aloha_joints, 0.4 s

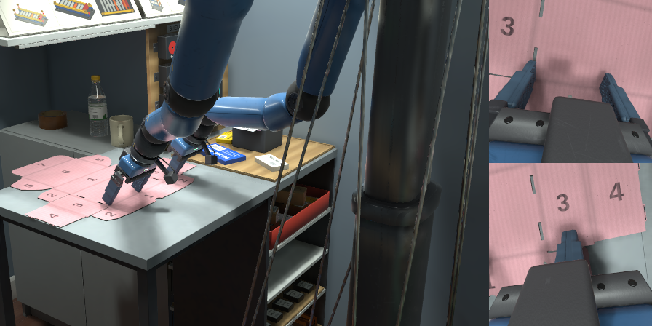R joints 9 10 71 6 -48 -11, 602 -282 20, 55 -1 -84, -1 -100 0, 0. L joints -37 33 36 -27 -45 52, 604 -88 20, 54 0 -84, 0 -100 0, 94. Torso joints 839. Base. Camera -445 995 627, 51 -79 -33, -84 -54 2
[-0.642, 0.567, 0.630, -0.474, -0.782, 0.909, 1.00, 0.160, 0.180, 1.232, 0.105, -0.845, -0.196, 0.00, 0.839, 0.000, 0.000, 0.000]

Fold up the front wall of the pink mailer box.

[-0.639, 0.554, 0.648, -0.438, -0.810, 0.875, 1.00, 0.151, 0.172, 1.238, 0.097, -0.874, -0.180, 0.00, 0.838, 0.000, 0.000, 0.000]
